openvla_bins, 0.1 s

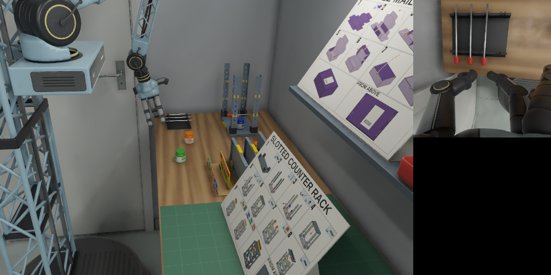R -238 -122 1633, 23 79 58, 15 55 -82, 19, tips 0 -22 175, 30 125 157, 0 20 178, -30 122 159. Base. Camera 1509, 3 -89 -45

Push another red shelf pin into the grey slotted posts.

129 132 130 128 128 128 32 128 128 128 128 128 128 128 128 128 128 128 128 128 128 128
